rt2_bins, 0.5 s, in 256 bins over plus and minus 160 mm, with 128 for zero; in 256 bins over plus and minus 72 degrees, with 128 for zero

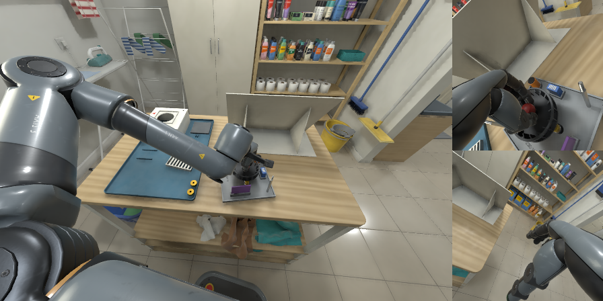R 380 -418 372, 1 0 -100, 100 1 1, 96, tips 17 -13 122, 29 106 123, 6 107 125, -18 107 121. L 484 35 86, 0 0 -100, -99 16 0, 16, tips 18 -30 123, 25 -61 123, 6 -64 124, -13 -40 61. Base. Head 15 45. Camera 128 21 512, 68 18 -71, 25 -97 0

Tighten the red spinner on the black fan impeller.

0 128 128 128 128 128 128 0 128 128 128 128 128 128 128 128 128 128 128 128 125 128 128 128 128 48 252 127 133 130 129 125 129 128 126 129 128 127 125 128 128 128 128 128
